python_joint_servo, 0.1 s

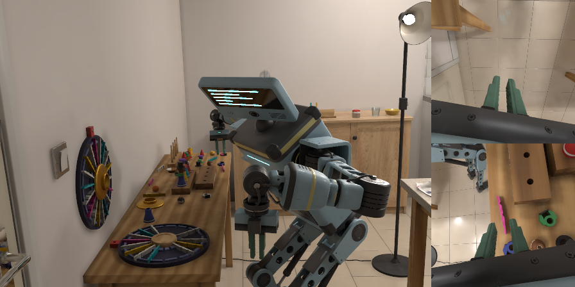R joints 105 135 -93 73 -49 100 -134, 21 -697 90, 18 47 -87, 93 -36 0, 24. L joints 127 80 -80 106 94 -101 77, 456 463 113, 1 -1 -100, -77 64 -1, 13. Torso joints 273. Base. Camera 990 1427 678, -39 -89 -23, -91 41 -5
right.servo_j([1.828, 2.364, -1.619, 1.268, -0.863, 1.738, -2.345])
right.gripper.move(0.024)
left.servo_j([2.222, 1.393, -1.391, 1.856, 1.642, -1.765, 1.345])
left.gripper.move(0.013)
torso.move(0.273)
base.move(0.000, 0.000, 0.000)

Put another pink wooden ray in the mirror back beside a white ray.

right.servo_j([1.869, 2.377, -1.693, 1.346, -0.883, 1.665, -2.342])
